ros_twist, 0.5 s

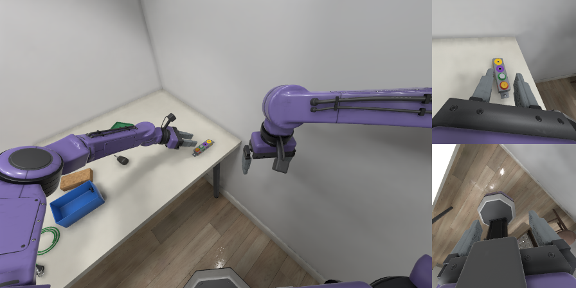R 392 -162 1037, 0 0 -100, 0 -100 0, 94. L 671 63 872, 31 -78 -55, -93 -37 0, 40. Base. Camera 129 -6 1443, 66 -5 -75, -8 -100 0

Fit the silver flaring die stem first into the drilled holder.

right_twist: {linear: {x: 0.000, y: 0.000, z: 0.000}, angular: {x: 0.00, y: 0.00, z: 0.00}}
right_gripper: {position: 0.094}
left_twist: {linear: {x: -0.005, y: 0.012, z: 0.011}, angular: {x: 0.00, y: 0.00, z: 0.00}}
left_gripper: {position: 0.040}
cmd_vel: {linear: {x: 0.000, y: 0.000}, angular: {z: 0.000}}
